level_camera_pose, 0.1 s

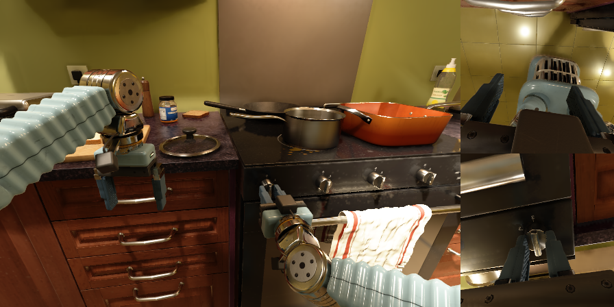R 98 288 436, -14 0 99, -99 0 -14, 26. L -197 263 362, 0 100 0, 100 0 -1, 94. Camera 1141, 0 39 92, 100 0 0
R524572359486500599401500486026 L451566341500600500600500499094

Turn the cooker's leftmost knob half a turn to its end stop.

R524572359486500599401500486000
